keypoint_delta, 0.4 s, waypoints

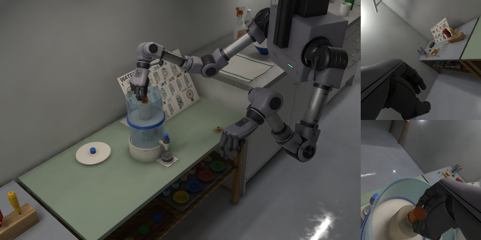R -202 913 1521, 0 100 1, -30 1 -95, 22, tips 14 29 123, 22 67 125, 5 65 124, -11 40 64, -27 38 57. L 148 808 953, -15 93 -33, 91 26 32, 24, tips 15 -27 124, 22 -67 126, 5 -66 125, -11 -40 66, -27 -38 59. Base. Camera 1245, -2 57 82, 100 3 0

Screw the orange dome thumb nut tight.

R500499499513501469488501529t504521493i499488497m500491497r500500495l500500497 L500500500504501501496498498t500500500i500500500m500500500r500500500l500500500 B500500500
